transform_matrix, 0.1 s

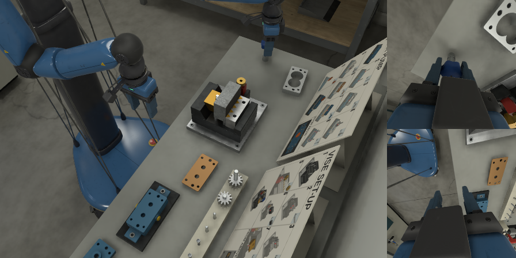R 403 -72 171, 1 0 -100, 99 15 1, 52. L 495 452 61, 0 0 -100, 60 -80 0, 47. Base. Camera 953 -448 973, -40 41 -82, 77 63 -6
right matrix: -0.147 0.989 0.008 0.403 0.989 0.147 -0.001 -0.072 -0.002 0.008 -1.000 0.171; gripper: 0.052
left matrix: 0.801 0.599 0.003 0.495 0.599 -0.801 0.001 0.452 0.003 0.001 -1.000 0.061; gripper: 0.047
base: 0.000 0.000 0.000

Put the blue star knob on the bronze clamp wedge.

right matrix: -0.147 0.989 0.008 0.403 0.989 0.147 0.000 -0.072 -0.002 0.008 -1.000 0.171
left matrix: 0.801 0.599 0.004 0.495 0.599 -0.801 0.002 0.452 0.005 0.001 -1.000 0.069; gripper: 0.037
